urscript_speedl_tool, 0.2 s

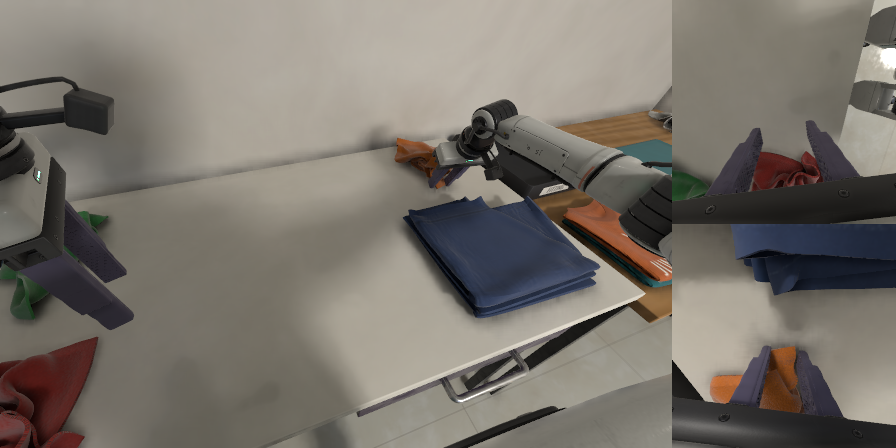R 296 451 627, -3 89 46, -99 4 -14, 36. L -258 275 166, 0 100 0, 57 0 -82, 61. Base. Head -17 45. Camera 1288, 0 70 71, 100 0 0

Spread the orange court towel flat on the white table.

speedl(in_tool([0.002, -0.018, 0.000, 0.00, 0.00, -0.02]), a=5) # right
rq_move(189) # right
speedl(in_tool([0.000, 0.000, 0.000, 0.00, 0.00, 0.00]), a=5) # left
rq_move(134) # left
set_base([0.000, 0.000, 0.00])
set_head([0.00, 0.00])
